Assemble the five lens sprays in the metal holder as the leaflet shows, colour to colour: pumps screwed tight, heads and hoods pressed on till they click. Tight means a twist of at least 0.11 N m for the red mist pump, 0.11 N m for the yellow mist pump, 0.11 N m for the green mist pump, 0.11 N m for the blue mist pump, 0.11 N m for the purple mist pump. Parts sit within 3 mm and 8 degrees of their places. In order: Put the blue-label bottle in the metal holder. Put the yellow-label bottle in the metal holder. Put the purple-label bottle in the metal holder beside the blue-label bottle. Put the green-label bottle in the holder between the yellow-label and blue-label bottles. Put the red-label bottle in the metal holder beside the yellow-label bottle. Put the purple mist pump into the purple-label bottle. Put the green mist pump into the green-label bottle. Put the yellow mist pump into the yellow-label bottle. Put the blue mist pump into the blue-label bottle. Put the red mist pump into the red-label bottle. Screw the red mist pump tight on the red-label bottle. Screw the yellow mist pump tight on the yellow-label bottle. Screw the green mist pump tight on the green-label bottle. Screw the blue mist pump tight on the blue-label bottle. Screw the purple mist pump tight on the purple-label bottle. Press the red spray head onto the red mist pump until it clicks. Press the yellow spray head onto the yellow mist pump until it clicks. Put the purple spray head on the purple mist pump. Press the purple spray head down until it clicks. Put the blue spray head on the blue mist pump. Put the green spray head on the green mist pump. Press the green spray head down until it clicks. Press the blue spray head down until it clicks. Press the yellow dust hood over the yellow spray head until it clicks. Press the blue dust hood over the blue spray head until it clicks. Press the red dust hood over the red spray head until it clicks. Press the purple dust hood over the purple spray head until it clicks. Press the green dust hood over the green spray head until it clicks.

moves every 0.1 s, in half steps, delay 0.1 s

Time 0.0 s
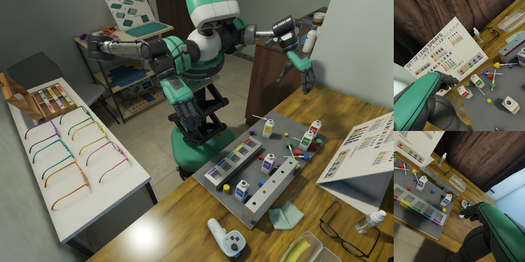C544 R487606380501600499565499424096t515488623i521606624m504606625r487607622l472604602e402574446 L590612426500600500435500576096t515512623i521394624m504394625r487393622l472396602e612595516

hold
B501497496
B504491484
B508482469
R495504494 B511473455
B513465443
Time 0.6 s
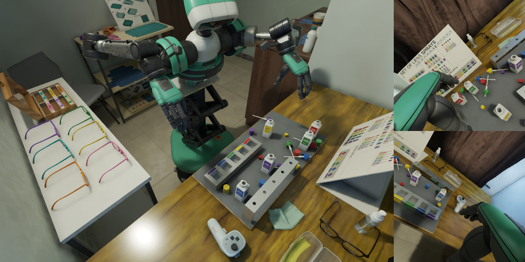C544 R476605377500600499561499420096t515488623i521606624m504606625r487607622l472604602e397574447 L582612416499600499440500580096t515512623i521394624m504394625r487393622l472396602e609595507

B514459433
B515456427
B516456426
B516457428
B515460434
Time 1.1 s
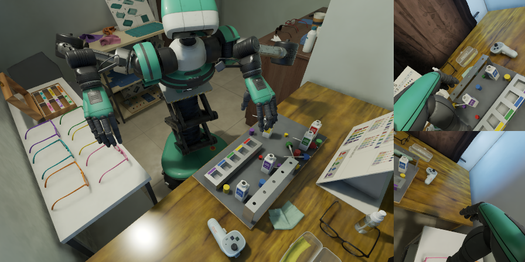C544 R425606365500600499539499408096t515488623i521606624m504606625r487607622l472604602e368574453 L537612377500600500462500592096t515512623i521394624m504394625r487393622l472396602e588595461

B513466443
B510474455
B507482470
B503491486
hold
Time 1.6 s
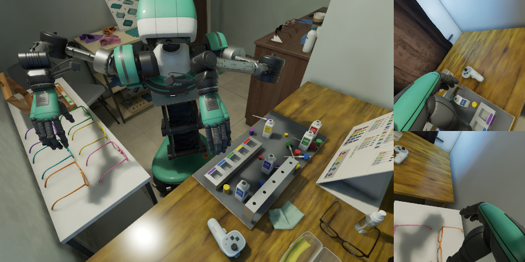C544 R390606365501600499523499403096t515488623i521606624m504606625r487607622l472604602e347574462 L503612358500600500478500597096t515512623i521394624m504394625r487393622l472396602e565595429

hold
L503498502
hold
hold
hold
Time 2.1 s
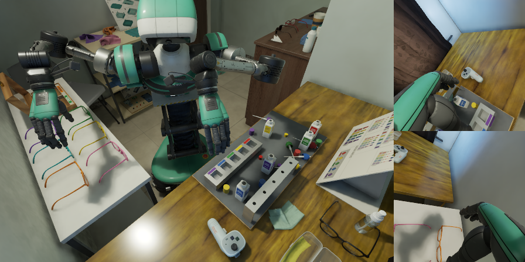C544 R391606365500600499523499403096t515488623i521606624m504606625r487607622l472604602e346574463 L503612358500600500478500597096t515512623i521394624m504394625r487393622l472396602e564595428

hold
hold
Lr500501500
Li501500500m501500500r500518501l500506503
Li502500500r501548490l503533507
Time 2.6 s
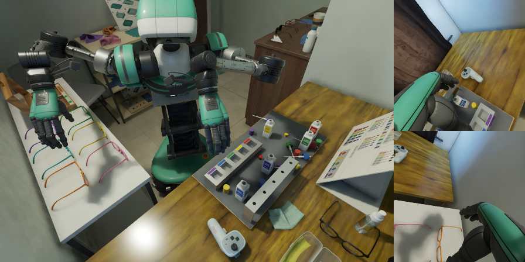C544 R391606365500600499523499403096t515488623i521606624m504606625r487607622l472604602e346574463 L504612358500600500478500597096t515512623i521394624m504394625r488395622l472396602e564595428

Li502500500m502500500r502562461l507559489
Lr502542450l507555460
Lr501516463l502528455
Lr501502482l501505473
Ll500499490
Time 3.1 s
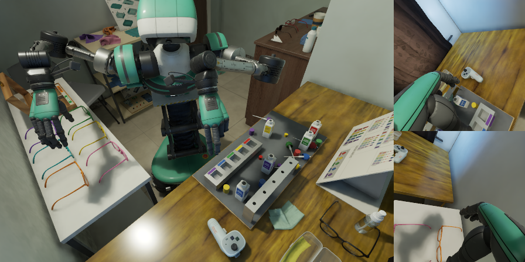C544 R391606365500600499523499403096t515488623i521606624m504606625r487607622l472604602e346574463 L504612358500600500478500597096t515512623i523394624m506394625r490460572l478462566e564595428

L503502500500502500500t500498501i501505501m500502500r500500495l501499495
L517514490500512500500t500493501i500511501m500508500r500499498
L534530478500526500500t500489501i500514501m500512500
L555550463500550500500t500488501i500512500m500512500
L569564451502574501500t500488500i500510500m500512500
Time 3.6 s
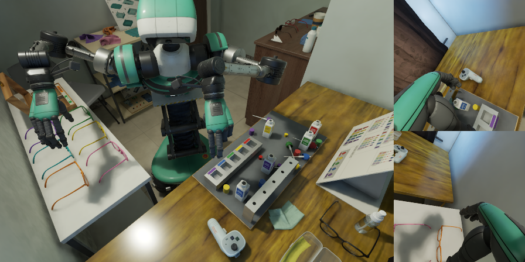C544 R391606365500600499523499403096t515488623i521606624m504606625r487607622l472604602e346574463 L508616355500600500491500600082t515503624i523408626m506404625r490460566l479461559e567598430

L575572446502588501500t500490500i500504500m500510500
L572570447499590502500t500495500i500503500m500505500
L567566450498580503500t500498500m500501500
L560558457498564503500t500490500i500506500m500504500r500500498l500500499
L540552470497540500500t499500500i501500500m500501500r500500499l500501500
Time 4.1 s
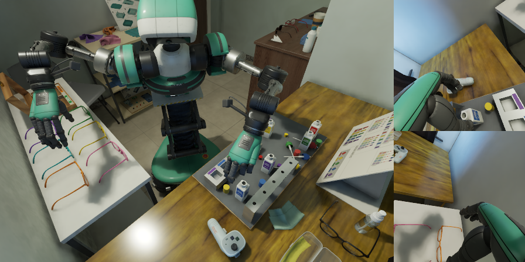C544 R391606365500600499523499403096t515488623i521606624m504606625r487607622l472604602e346574463 L526634342499600501560500580062t515492625i523416626m506414625r490460566l479461559e572610434

L521544486498520499500t500501500i500499500r500500501
L505528496t500503500m500499500r500500501l500500501
hold
hold
hold
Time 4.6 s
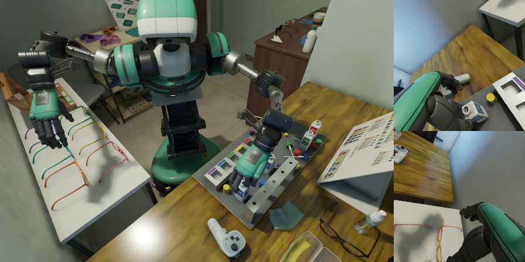C544 R391606365500600499523499403096t515488623i521606624m504606625r487607622l472604602e346574463 L530641339499600500570500571060t515491625i524416626m506416625r490460566l479461560e569614432

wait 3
L500498500
hold
hold
L506518502t500499500i500501500m500502500e507502508
L511538506500498500500t500496500i500504500m500505500
L511546506
L505542504t500496500i500505500m500505500
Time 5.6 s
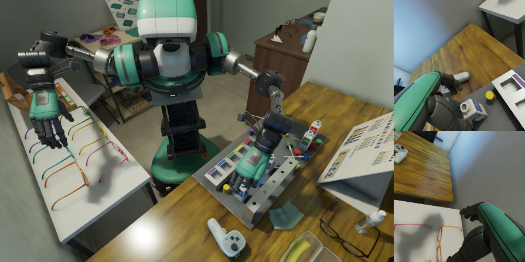C544 R391606365500600499523499403096t515488623i521606624m504606625r487607622l472604602e346574463 L531645339500600500570500572057t515489625i523417626m506418625r490460566l479461560e570615433

L503530500t500496500i500505500m500505500
L502520501t500496500i500505500m500505500
Lt500496500i500505500m500505500
Lt500496500i500506500m500505500
L500500500t500496500i500506500m500505500
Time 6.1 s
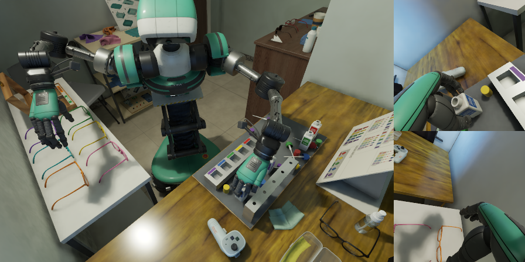C544 R391606365500600499523499403096t515488623i521606624m504606625r487607622l472604602e346574463 L532652339500600500569500572043t515483625i523425626m506426625r490460566l479461560e571618435

Lt500495500i500506500m500505500
Lt500495500i500506500m500505500
L500494500t500495500i500506500m500505500
L500474500t500498499i500502499m500501499
L499450504t500489497i499504498m500503498r500500499l500500499
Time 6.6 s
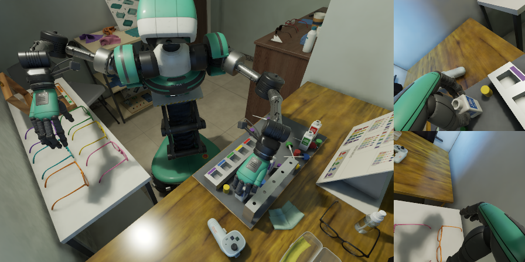C544 R391606365500600499523499403096t515488623i521606624m504606625r487607622l472604602e346574463 L532652339500600500570500572032t515479625i524433626m506433626r490460566l479461560e571618435

L490428527t501481495i499508497m500507497r500500497l501500497
L478422553500502500500t502477494i499511497m500510497
L466444582500506500500r500500497l501500497e540484543
L460470597500508500500r500500497l501500497e547494555
L461498596m499510496r500500497e542504554
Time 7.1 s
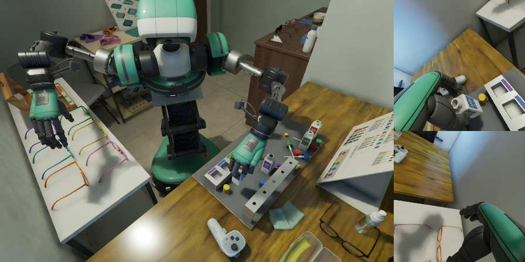C544 R391606365500600499523499403096t515488623i521606624m504606625r487607622l472604602e346574463 L528637349500600499571501571029t515477624i524433625m507433625r490460563l479461557e576613439

L467514580502504501500r500500497l500500498e531510546
L478526553
L488528529r500499497l500500498
L496522512
L498508503502502501500
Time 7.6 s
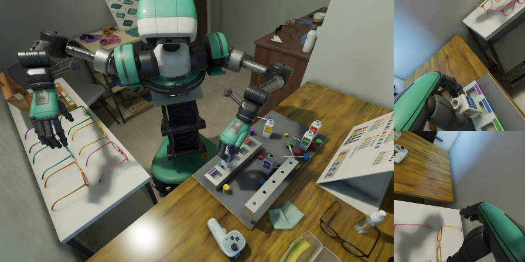C544 R391606365500600499523499403096t515488623i521606624m504606625r487607622l472604602e346574463 L521640367500600499573501569029t515477624i524433625m506433625r490460559l479461553e583615450

Lt503479494r499499499l500499499
L500498500
L500498500
Li498511497r500499499l500499499
L498502499501500498500
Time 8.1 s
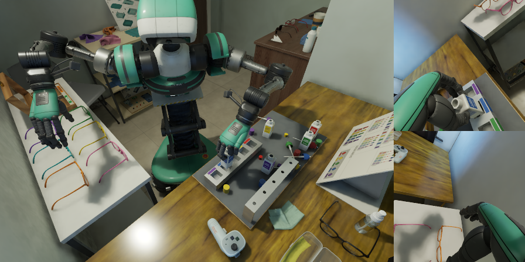C544 R391606365500600499523499403096t515488623i521606624m504606625r487607622l472604602e346574463 L521641367499600500573500568029t516477624i524433625m506433625r490459557l479460552e583616450

L495506496504498495500
L495512496503498492500
L497518498
L500522500
L502526501
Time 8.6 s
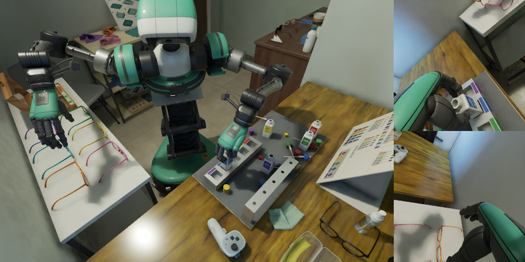C544 R391606365500600499523499403096t515488623i521606624m504606625r487607622l472604602e346574463 L520644366503600502573496569029t516477624i523433625m506433625r490458556l478459551e582616448

L502526501
L499522502
L499516502
L500512500
hold
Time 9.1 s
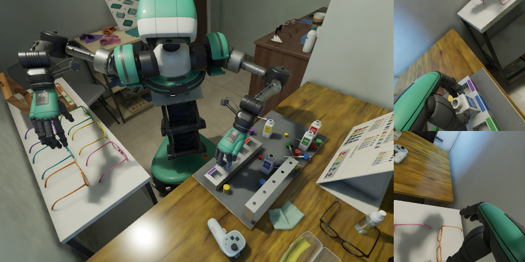C544 R391606365500600499523499403096t515488623i521606624m504606625r487607622l472604602e346574463 L520650366503600502573497569029t516477624i523433625m506433625r490458556l478459551e582618449

L500502500
Lt501479495r500499499l500499500
hold
hold
L500496500t501489498i499506499m500505499
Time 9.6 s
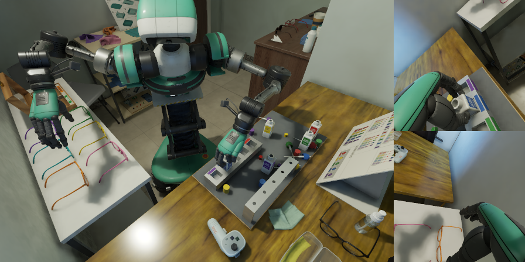C544 R391606365500600499523499403096t515488623i521606624m504606625r487607622l472604602e346574463 L520651366503600502573497569029t516477624i523433625m506433625r490457556l478458551e582619449

Lt501500500i500500501m500501500r500501500l500501500
L500496500t500501500i500499500m500499500
L500492500t500501499i500499499m500498499
L500474500t500501499i500498499m500498499
L505452504t500502500i500497500m500497500
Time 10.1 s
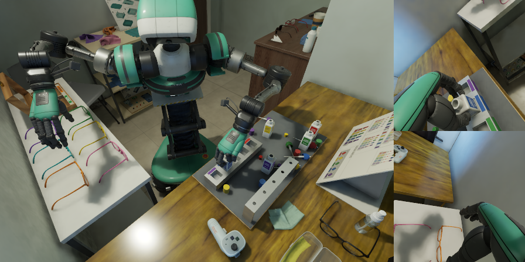C544 R391606365500600499523499403096t515488623i521606624m504606625r487607622l472604602e346574463 L520649366503600502573497569033t516479624i523431625m506431625r490458556l478459551e582618449

L525434524500496500500t500508500i500491500m500491500r500501502l501500501
L550430547500494500500t499512500i500486500m500486500r500501506l501501505e531466546
L574450568499492502500t499509500m500489500r500501505l501501504e543470582
L589474581499490502500
L595492586500488503500r500500502l501502503
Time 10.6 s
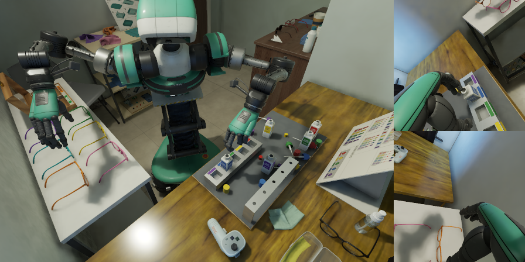C544 R391606365500600499523499403096t515488623i521606624m504606625r487607622l472604602e346574463 L532635377503600501569498572059t515490624i523417625m506417625r490459561l478460555e588612458

L597498587502486501500r500500502
L596500589502486501500r500500502
L594500588502488501500r500500502l500500502
L594500588500488503500r500500502
L592502584500488503500r500500502e476454619
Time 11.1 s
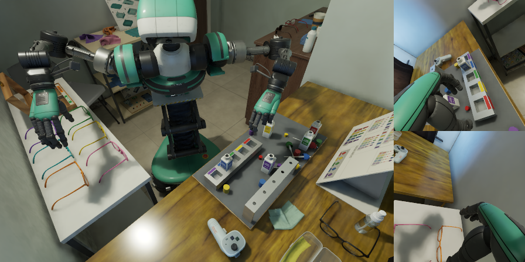C544 R391606365500600499523499403096t515488623i521606624m504606625r487607622l472604602e346574463 L556635399501600500561499580060t515491624i523416625m506416625r490460564l479462558e594604493

L581510575500492500500l500499501
L567520560500494500500
L544530538
L521534518
L505522506
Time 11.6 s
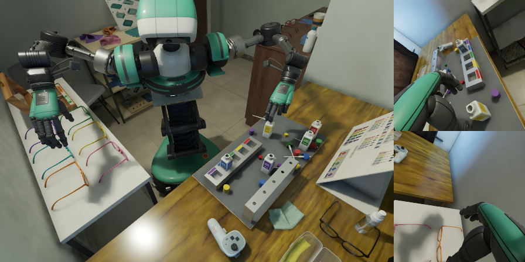C544 R391606365500600499523499403096t515488623i521606624m504606625r487607622l472604602e346574463 L573639414500600499556501583060t515491624i523416625m506416625r490460566l479461560e587595516

L502508501
hold
hold
L498520499t500496500i500503500m500502500
L497540500500498500500t500494500i500505500m500505500
L499548502i500505500
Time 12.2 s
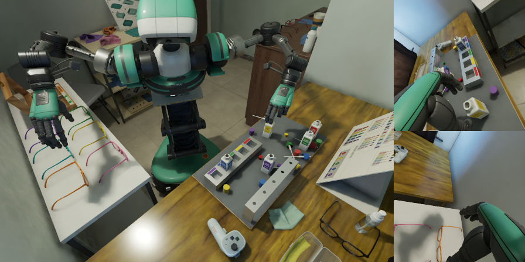C544 R391606365500600499523499403096t515488623i521606624m504606625r487607622l472604602e346574463 L574643414500600500555500583059t515490624i523417625m506417625r490460566l479461560e587594517

L499544502t500495500i500505500m500505500
L500532500t500496500i500505500m500504500
L500522500t500496500i500505500m500504500
Lt500496500i500505500m500504500
Li500504500m500504500
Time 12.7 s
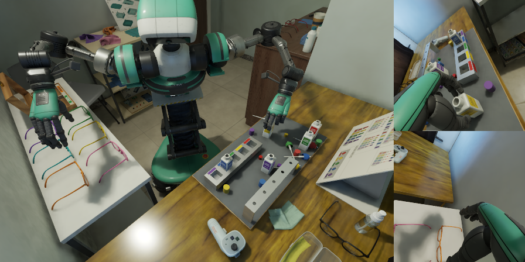C544 R391606365500600499523499403096t515488623i521606624m504606625r487607622l472604602e346574463 L573653414500600500555500584043t515483624i523425625m506424625r490460566l479461560e587594516

Lt500496500i500504500m500504500
Li500504500m500504500
Lt500496500i500504500m500504500
L499496502t500496500i500504500m500504500
L500474500t500501500i500499500m500504500
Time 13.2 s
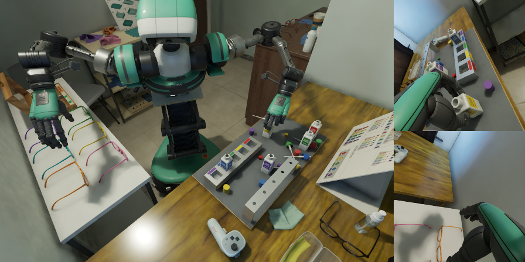C544 R391606365500600499523499403096t515488623i521606624m504606625r487607622l472604602e346574463 L573653414500600500555500584033t515478624i523431625m506430625r490460566l479461560e587594516

L497450498502502501500t501493499i500503499m500502499l500500499
L478430479500506500500t501484496i499507498m500505498r500500497l500500497
L454426458500510500500t502477494i499510498m500508497l501500497
L431444436500514500500m500509497r500500497
L416470422502518501500i499512497m500510496r500500497l501499498
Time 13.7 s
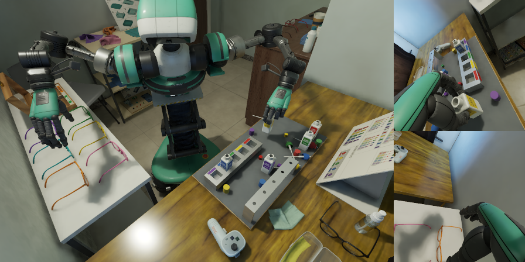C544 R391606365500600499523499403096t515488623i521606624m504606625r487607622l472604602e346574463 L569640411500600500558500581029t515476624i523432625m506432625r490460563l479461557e589596512

L411490416500520500500t501480495l500500498
L411500419500520500500r500500497l500500498
L421508429500516500500r500500497l500500498e500538393
L436516442497512500500
L458524463497506500500t502479494m499510497r499499498l500499498
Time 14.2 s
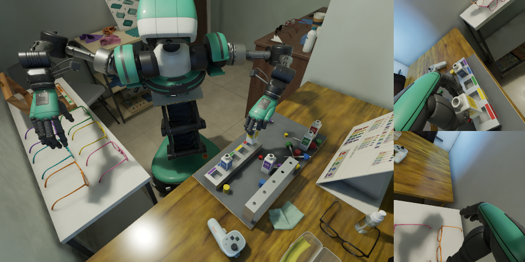C544 R391606365500600499523499403096t515488623i521606624m504606625r487607622l472604602e346574463 L547637390500600501571499571029t515476624i524433625m507432625r491460559l479460554e594608481

L478530483
L494520495
Lr500499499l500499499
hold
hold
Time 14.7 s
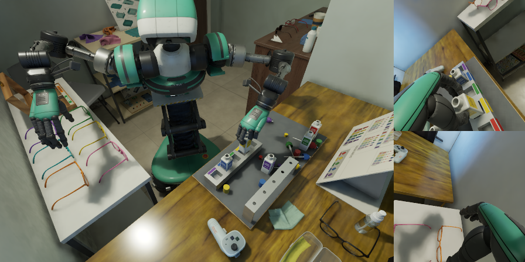C544 R391606365500600499523499403096t515488623i521606624m504606625r487607622l472604602e346574463 L541642385500600500573500569029t515476624i524433625m506432625r490459557l478459552e593611475

L500502497r500499499
L500504497502498501500
L498512499
L500520500
L502526501
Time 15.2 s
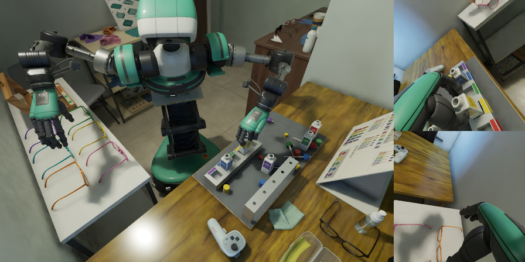C544 R391606365500600499523499403096t515488623i521606624m504606625r487607622l472604602e346574463 L541644385499600501572500569029t515476624i524433625m506432625r490458556l478459551e593611475

L502526501
L499522502
L499518502
L500514500
L500510500
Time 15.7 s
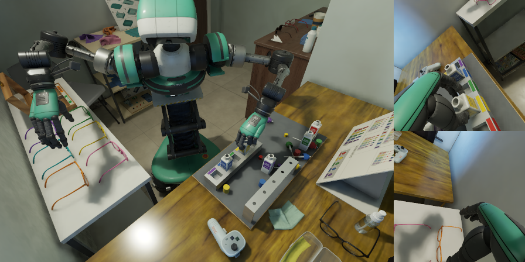C544 R391606365500600499523499403096t515488623i521606624m504606625r487607622l472604602e346574463 L541650385499600501572500569029t515476624i524433625m506432625r490458556l478459551e593613476

hold
hold
hold
L500498500t501489498i499506499m500505499
L500496500t499500500i500501500m500501500
L500494500t500501500i500499500m500499500
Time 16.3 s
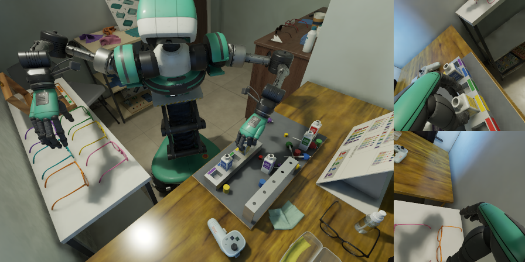C544 R391606365500600499523499403096t515488623i521606624m504606625r487607622l472604602e346574463 L541651385499600501572500569030t515476624i524432626m506432625r490458556l478459551e593613476

L500490500t500501500i500498500m500498500
L500468500t500501500i500498500m500498500
L508446493t500502500i500497500m500497500
L540446463500496500500t500508500i500491500m500492500r500500503l500501502
L575460433498492499500t500512500i500486500m500487500r500501504l501502505
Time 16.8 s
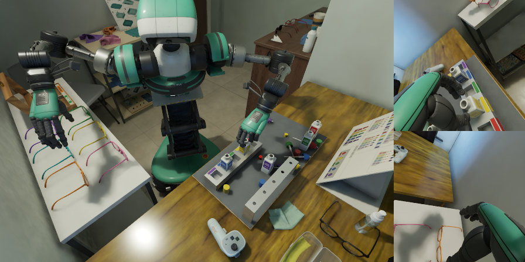C544 R391606365500600499523499403096t515488623i521606624m504606625r487607622l472604602e346574463 L542643384499600501572500570037t514480624i524428626m506428626r490458556l478459551e593612475

L590476420498490499500r500503504l500501504
L584486428498492499500r500501505e487496450
L557506450r500501505l500500502
L531520476500498497500r500500504
L512518491t501500500
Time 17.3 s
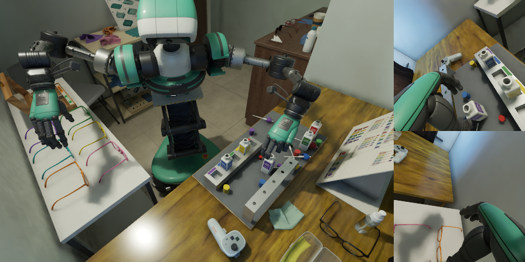C544 R391606365500600499523499403096t515488623i521606624m504606625r487607622l472604602e346574463 L561640367499600500568500574060t514491624i524416626m506416626r490460564l478460557e590612463

L504506498r500500501l500500502
Lr500500501
hold
L500504500t500497500i500502500m500503500l501501501
L500520500500498500500t500495500i500504500m500505500
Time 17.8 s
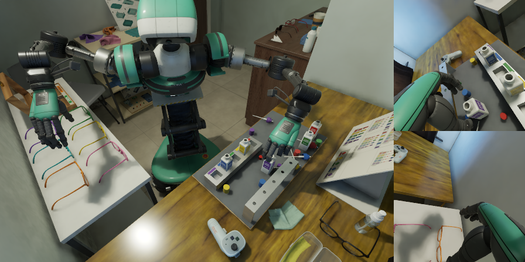C544 R391606365500600499523499403096t515488623i521606624m504606625r487607622l472604602e346574463 L561641366500600500567500574060t515491624i524416626m506416626r490460566l478460559e590613463

L500538500t500495500i500504500m500505500
L500546503t500495500i500505500m500505500
L500544503t500496500i500505500m500506500
L500532500t500496500i500505500m500506500
L500520500t500496500i500506500m500506500
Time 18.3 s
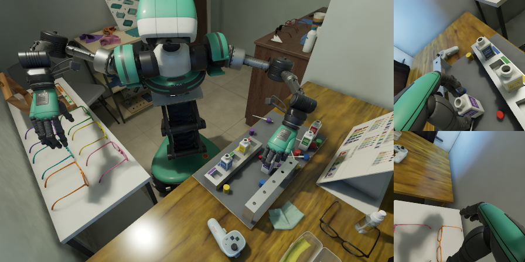C544 R391606365500600499523499403096t515488623i521606624m504606625r487607622l472604602e346574463 L562651366500600500567500575045t515484624i524423626m506425626r490460566l479461560e590615464

L500510500t500496500i500506500m500506500
Lt500496500i500506500m500506500
Lt500496500i500506500m500506500
Lt500496500i500506500m500506500
Lt499501500i500506500m500500499
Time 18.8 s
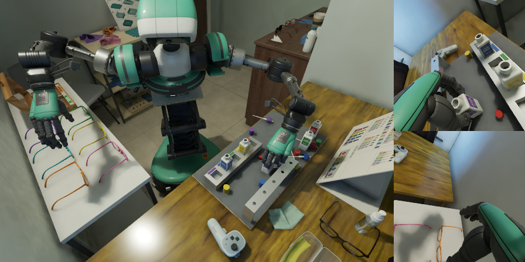C544 R391606365500600499523499403096t515488623i521606624m504606625r487607622l472604602e346574463 L562653366500600500566500575032t516479625i524432626m506433626r490460566l479461560e590616464

L499494502t500495499i499503499m500503498
L499468502t501485497i499505498m500506497r500499498l500499498
L498434499500496500500t502477494i499508497m500510497r500500497l501500497
L490396497499484502500t502477494i499510497m500511496r500500497l501500497
L481372496500470500500i498511497r500500497l501500497e501458488
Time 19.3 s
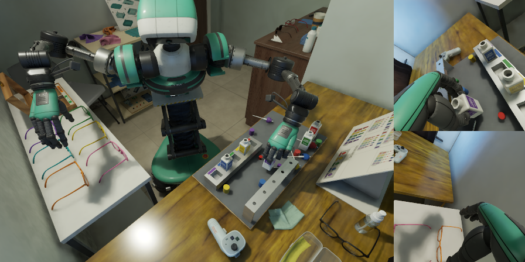C544 R391606365500600499523499403096t515488623i521606624m504606625r487607622l472604602e346574463 L561644366500600500565500576029t515478624i524434625m506434625r490460564l479461557e590615464

L474360495500458500500m499512496r500500497
L466362495500448500500r500500497l500500498
L443378490500438500500t502478494r500500497l500500498
L415402484500430500500
L385442477500426500500m500511496r500499497l500499498
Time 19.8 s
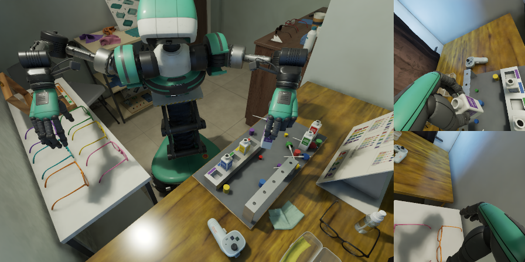C544 R391606365500600499523499403096t515488623i521606624m504606625r487607622l472604602e346574463 L551611365500600500525500597029t516478624i523434625m506434625r491460559l479461554e588604457

L368478474500426500500e441458411
L365518474500426500500
L375546477498428499500i499511497r499499499l500499499
L406588482498432499500
L441616489500440500500e445530449
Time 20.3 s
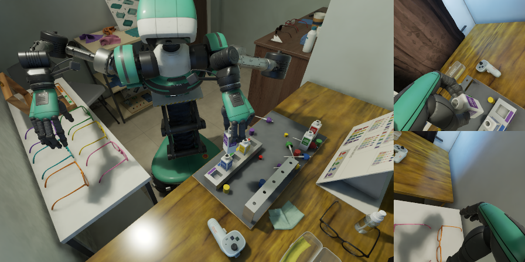C544 R391606365500600499523499403096t515488623i521606624m504606625r487607622l472604602e346574463 L519612358500600500461500592029t516478624i524434625m506434626r490459557l479459551e572595435

L465624494500454500500t501478494r500498499l500499499e464540468
L476608495500466500500e472540477
L484586498500480500500e482536487
L491560498500490500500
L496530502500496500500
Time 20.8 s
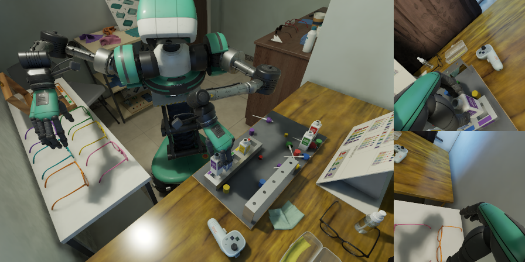C544 R391606365500600499523499403096t515488623i521606624m504606625r487607622l472604602e346574463 L511639357500600500433500574029t515478624i524434625m506434626r490457556l478458550e562605426

hold
L500500500
hold
L500500500
L503504500504502501500
L504508498506502502500
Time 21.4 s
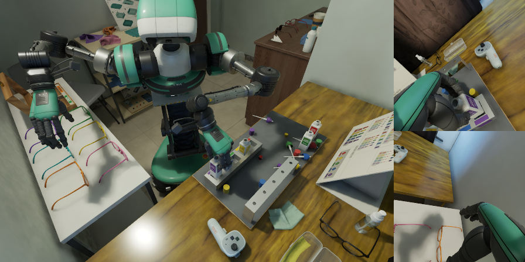C544 R391606365500600499523499403096t515488623i521606624m504606625r487607622l472604602e346574463 L511642357500600500432500573029t515478624i524434625m506434626r490457556l478458550e562606426

L502514497504502501500
L501520498
L500526500
L499526502
L499524502
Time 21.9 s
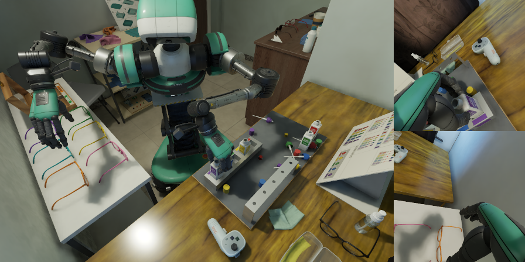C544 R391606365500600499523499403096t515488623i521606624m504606625r487607622l472604602e346574463 L511647356499600503433497574029t515478624i524434625m506434626r490457556l478458550e562608426

L500518500
L502514501
L502508501
L500504500
hold
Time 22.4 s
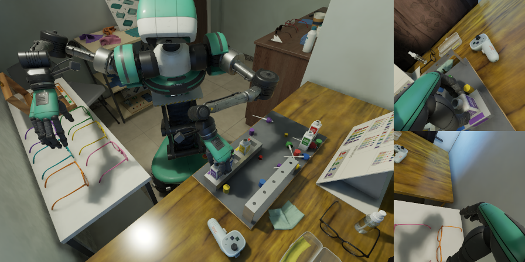C544 R391606365500600499523499403096t515488623i521606624m504606625r487607622l472604602e346574463 L511651356499600503433497574029t515478624i524434625m506434626r490457556l478458550e562611426

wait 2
Lt501489498i499505499m500506498
L500496500t500501500i500501500m500501500
Li500499500m500499500
L500492500t500501500i500498500m500498500
L500472500t500501500i500497500m500498500
L506448502t500502500i500497500m500497500e504472501
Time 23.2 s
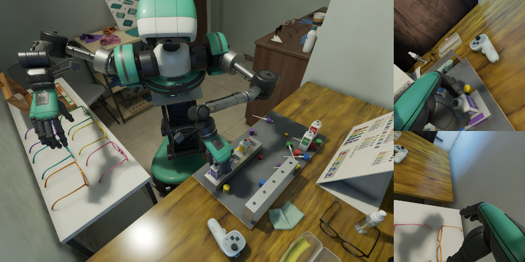C544 R391606365500600499523499403096t515488623i521606624m504606625r487607622l472604602e346574463 L511651356499600503433497574033t515480624i524432626m507432626r490457556l478458550e562611426

L535432514t500507500i500491500m500490500r500502504l500502503
L570428527500498500500t500512500i500486500m500485500r500501503l500501503
L600448540499496502500t500509500i500488500r500502507l501502506
L617474547499496502500t500504500m500493499r500501505l501501503
L625494551500494500500r500500504l500500502e579498589
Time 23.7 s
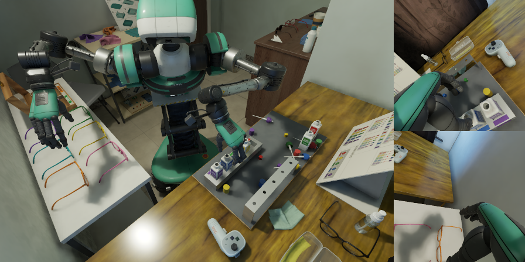C544 R391606365500600499523499403096t515488623i521606624m504606625r487607622l472604602e346574463 L524636361499600502432498573058t515490624i524418626m507418626r490459560l478460554e571605433

L625498551r500500502l500500502e569496594
L625500551501494498500r500500502e560500600
L625498551500494500500e551500603
L623500552498494499500r500501501l500500502e541498603
L622500551498494499500e532498604
